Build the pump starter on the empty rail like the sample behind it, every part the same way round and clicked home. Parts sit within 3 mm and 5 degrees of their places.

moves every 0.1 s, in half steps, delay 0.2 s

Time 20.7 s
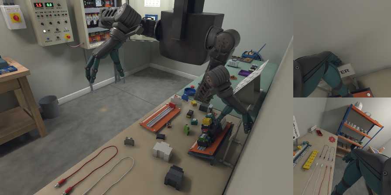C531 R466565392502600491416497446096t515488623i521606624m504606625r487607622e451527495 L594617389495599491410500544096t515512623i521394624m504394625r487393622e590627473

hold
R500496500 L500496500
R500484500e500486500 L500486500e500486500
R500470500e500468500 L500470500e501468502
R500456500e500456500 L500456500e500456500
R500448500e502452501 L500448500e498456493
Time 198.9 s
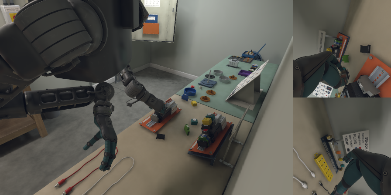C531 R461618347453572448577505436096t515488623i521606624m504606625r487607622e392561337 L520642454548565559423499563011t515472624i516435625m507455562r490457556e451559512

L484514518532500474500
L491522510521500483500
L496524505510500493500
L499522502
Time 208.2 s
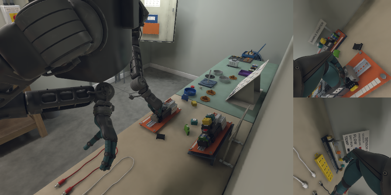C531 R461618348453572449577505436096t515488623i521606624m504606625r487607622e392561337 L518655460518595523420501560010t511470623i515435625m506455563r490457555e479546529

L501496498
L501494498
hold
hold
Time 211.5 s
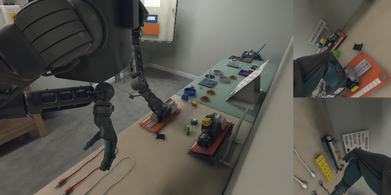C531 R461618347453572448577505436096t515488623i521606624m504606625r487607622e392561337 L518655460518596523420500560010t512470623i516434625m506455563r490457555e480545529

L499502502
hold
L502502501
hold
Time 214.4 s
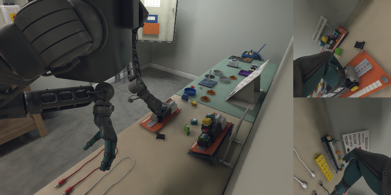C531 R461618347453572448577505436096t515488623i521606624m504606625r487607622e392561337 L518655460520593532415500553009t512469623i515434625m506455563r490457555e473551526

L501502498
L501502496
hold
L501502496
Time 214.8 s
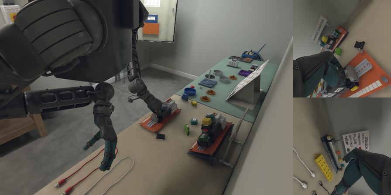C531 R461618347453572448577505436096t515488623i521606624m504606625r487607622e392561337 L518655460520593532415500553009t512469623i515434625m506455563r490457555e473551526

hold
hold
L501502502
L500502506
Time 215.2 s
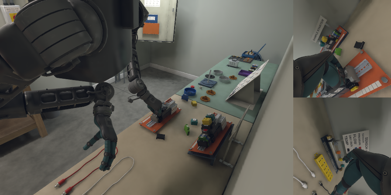C531 R461618347453572448577505436096t515488623i521606624m504606625r487607622e392561337 L518655459520592532415500553009t511469623i515434625m506455563r490457555e473551526

L500502506
Lt510460479
hold
L499502504
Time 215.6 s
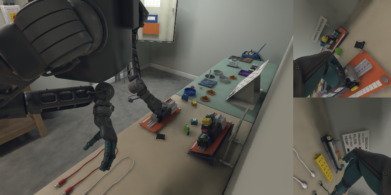C531 R461618347453572448577505436096t515488623i521606624m504606625r487607622e392561337 L518655460520593532415500553009t512469623i515434625m506455563r490457555e474550526

Lt510456475i511549469
L500502500t510453472i512551466
Lt510453471i512552464
L502504499
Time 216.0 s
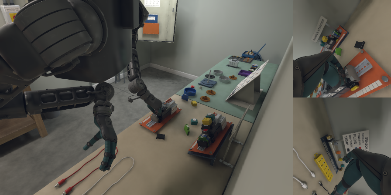C531 R461618347453572448577505436096t515488623i521606624m504606625r487607622e392561337 L518655460520593532415500553009t513469623i515433625m506455563r490457555e474550526

L504506499t509455472
L504510499501498498500t509456473
L504516499
L504520499500496500500
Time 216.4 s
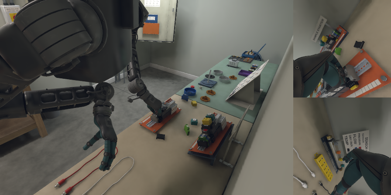C531 R461618347453572448577505436096t515488623i521606624m504606625r487607622e392561337 L517655460520593532415500553008t512467622i515431624m506455563r490457555e473551526

L506524502t511455472i512554467
hold
hold
hold
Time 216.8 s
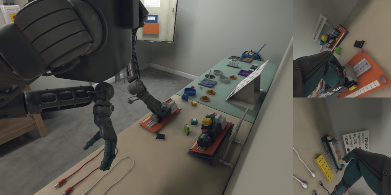C531 R461618347453572448577505436096t515488623i521606624m504606625r487607622e392561337 L517657460520592533414500551007t509466621i515431624m506455563r490457555e471552525

L503516503
L501518502
L501522502
L503526505
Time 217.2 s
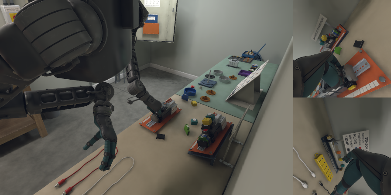C531 R461618347453572449577505436096t515488623i521606624m504606625r487607622e392561337 L517657460520592532414501551007t509465621i515430624m506455563r490457555e471553525

L503526505
hold
hold
L503514503
L502504501
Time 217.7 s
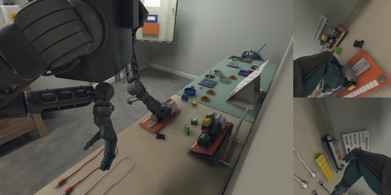C531 R461618348453572449577505436096t515488623i521606624m504606625r487607622e392561337 L517657460521592532414501551007t508465621i515430624m506455563r490457555e471553524

L502500501
L502496499
L502496499
hold
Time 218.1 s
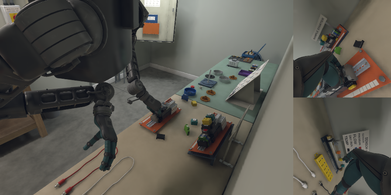C531 R461618347453572448577505436096t515488623i521606624m504606625r487607622e392561337 L517656460520592532414500551007t510465621i515430624m506455563r490457555e472552525

hold
L501496498
L500496500t511458473i512556466
L500496500
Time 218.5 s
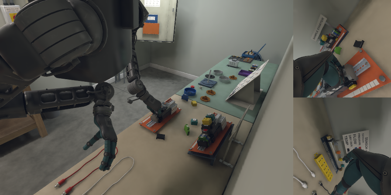C531 R461618347453572448577505436096t515488623i521606624m504606625r487607622e392561337 L517656460520593532414500551007t511464621i515429624m506455563r490457555e472552525

hold
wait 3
L501492498
hold
hold
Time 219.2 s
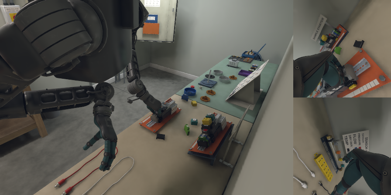C531 R461618347453572448577505436096t515488623i521606624m504606625r487607622e392561337 L517656460519593532414500552007t512464622i515429625m506455563r490457555e472551525

Lt507465481i509549476
Lt502485495i502521495
Lt500501500i500499500
Lt500502500i500496500
Lt500503499i500494500
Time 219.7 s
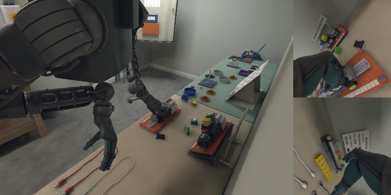C531 R461618347453572448577505436096t515488623i521606624m504606625r487607622e392561337 L517656460519593532414500552009t511467623i515430625m506455563r490457555e472551525

Li500496500
Li500498500
Lt502508501i500501500m500501505r500502504
Lt503509502i500504500m500501506r500501505
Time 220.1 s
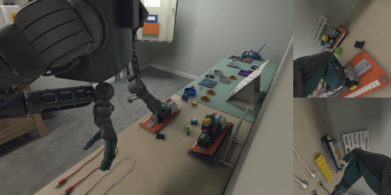C531 R461618347453572448577505436096t515488623i521606624m504606625r487607622e392561337 L517655460520593533414500551015t511470622i515424625m506455563r490457555e472551526

L500502500i500503500m500500507r500501505
L500502500498502499500t502504501m500500506r500501506
L502498501495510503500t501502501m500500505
L504494501492516508500r500501504
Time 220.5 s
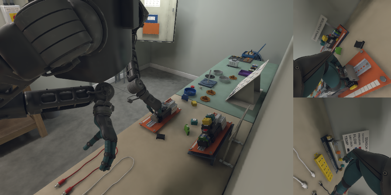C531 R461618347453572448577505436096t515488623i521606624m504606625r487607622e392561337 L517655460520593532414500551021t514478624i515427625m506456570r490458561e472551526

L506492500492518508500
L504494499492514506500
L501498498495508505500m500500501
hold
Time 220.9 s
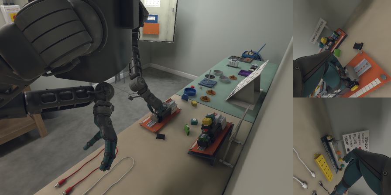C531 R461618347453572448577505436096t515488623i521606624m504606625r487607622e392561337 L518654460519595525421500561023t515479624i515427625m506456573r490459565e479546529

Lr500500501
L500500500
hold
hold
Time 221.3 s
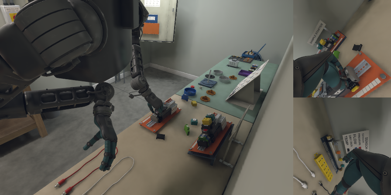C531 R461618347453572448577505436096t515488623i521606624m504606625r487607622e392561337 L518654460518596523422499562023t515480624i515427625m506457574r490459566e480545530

hold
hold
L500504500e506502500
L502504501
L502502501
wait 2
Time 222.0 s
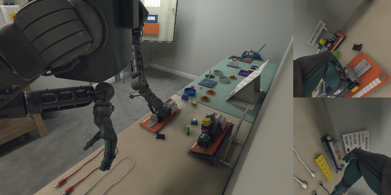C531 R461618347453572448577505436096t515488623i521606624m504606625r487607622e392561337 L518655460518596523422499562023t515480624i515427625m506457574r490459566e481545529

Lt500495500i500504500
hold
Lt500495500i500504500
Lt500496500i500504500
Lt500496500i500504500
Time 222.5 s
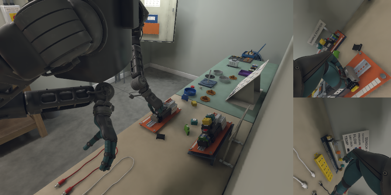C531 R461618347453572448577505436096t515488623i521606624m504606625r487607622e392561337 L518655460518596523422499562016t515475624i515430625m506457574r490459566e481545530

Lt500496500i500504500
Lt500498500i500499500
Lt502483495i503518495m500500499r500500499
Lt504464484i506536484m500500497r500500497
Lt507451470i509548469
Lt507452471i509547470m500500497r500500497
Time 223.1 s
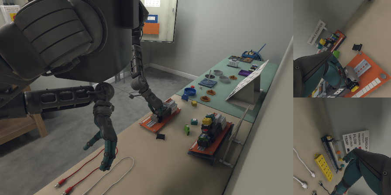C531 R461618347453572448577505436096t515488623i521606624m504606625r487607622e392561337 L518655460518596523422499562010t515470624i516433625m506457574r490459566e481545530

Lt507452471i510548469m500500497r500500497
Lt507454472m500500497
Lt507456473m500500497r500500497
hold
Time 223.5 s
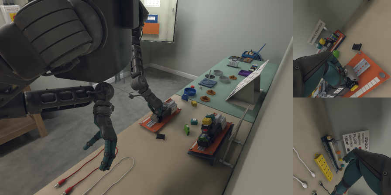C531 R461618347453572448577505436096t515488623i521606624m504606625r487607622e392561337 L517655460518596523422499562008t515467623i515431625m506456569r490459562e481545530

Li511551469m500500497r500499497
hold
L502504499m500500497r500499498
L502510499
L502510499m500499498r500499498
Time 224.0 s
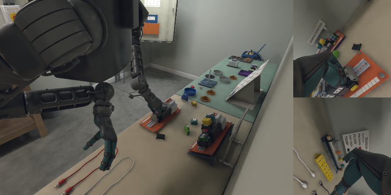C531 R461618347453572448577505436096t515488623i521606624m504606625r487607622e392561337 L517655460518596523422499562007t514466623i515431624m507456564r490458557e481545529

hold
hold
L502510501
L499510502
L499514502500498500500
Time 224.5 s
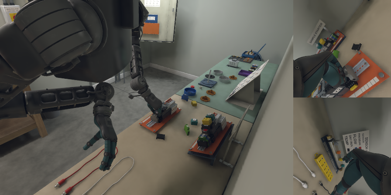C531 R461618347453572448577505436096t515488623i521606624m504606625r487607622e392561337 L517655460518596523422500562008t514466623i515431624m507455563r490457556e480546529

L499520502
L501524502t509456473i511551471r500499500
L501528502
hold
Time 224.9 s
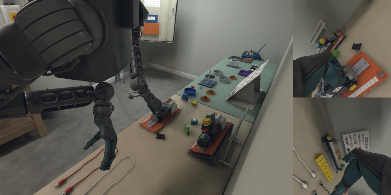C531 R461618348453572449577505436096t515488623i521606624m504606625r487607622e392561337 L517656460518596523421500561007t513465622i515430624m507455563r490457556e479546529

hold
hold
L502514501
L500506500
L500500500
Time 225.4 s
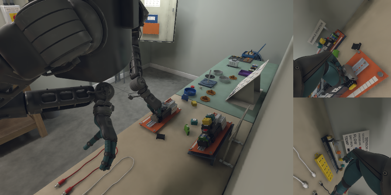C531 R461618348453572449577505436096t515488623i521606624m504606625r487607622e392561337 L517656460519596523421501561007t513465622i515430623m507455563r490456556e479546529

L500494500
hold
L502496499
hold
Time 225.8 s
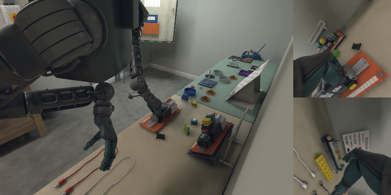C531 R461618347453572448577505436096t515488623i521606624m504606625r487607622e392561337 L517655461518596523421500561007t514464622i515429624m507455563r490456556e480545530

L501496498t507458473i511553471
Lt505467482i508543482
Lt501488496i502516497
L501498498t500501500i500499500
Lt500502500i500496500
Lt500503499i500494499
